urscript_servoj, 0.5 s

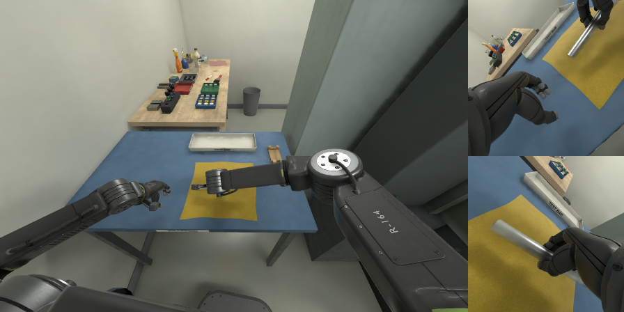R joints 83 -4 -112 84 -135 69 -80, 495 131 50, 0 0 -100, 99 11 0, 8, tips 12 30 104, 19 51 105, 5 49 104, -9 36 47, -18 35 43. L joints -26 68 5 133 35 -60 45, 394 329 75, 0 0 -100, -100 0 0, 34, tips 13 -16 105, 20 -63 105, 5 -63 105, -8 -33 55, -18 -33 50. Torso joints 792. Base. Camera 136 16 605, 70 11 -70, 16 -99 0
servoj([1.4428, -0.0672, -1.9588, 1.4685, -2.3645, 1.2062, -1.4012]) # right
rq_move(230) # right
set_thumb([0.012, 0.030, 0.104]) # right
set_index([0.019, 0.051, 0.105]) # right
set_middle([0.005, 0.049, 0.104]) # right
set_ring([-0.009, 0.036, 0.047]) # right
set_little([-0.018, 0.035, 0.043]) # right
servoj([-0.4494, 1.1913, 0.0865, 2.3205, 0.6179, -1.0407, 0.7859]) # left
rq_move(147) # left
set_thumb([0.013, -0.016, 0.105]) # left
set_index([0.020, -0.063, 0.105]) # left
set_middle([0.005, -0.063, 0.105]) # left
set_ring([-0.008, -0.033, 0.055]) # left
set_little([-0.018, -0.033, 0.050]) # left
set_torso([0.792])
set_base([0.000, 0.000, 0.0000])

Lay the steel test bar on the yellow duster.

servoj([1.3741, -0.0623, -1.9370, 1.4395, -2.4265, 1.2125, -1.4211]) # right
rq_move(254) # right
set_thumb([0.016, 0.049, 0.096]) # right
set_index([0.017, 0.037, 0.099]) # right
set_middle([0.005, 0.041, 0.099]) # right
servoj([-0.4523, 1.1918, 0.0904, 2.3230, 0.6186, -1.0419, 0.7866]) # left
rq_move(148) # left
set_little([-0.018, -0.033, 0.051]) # left
set_base([0.000, 0.000, -0.0002])
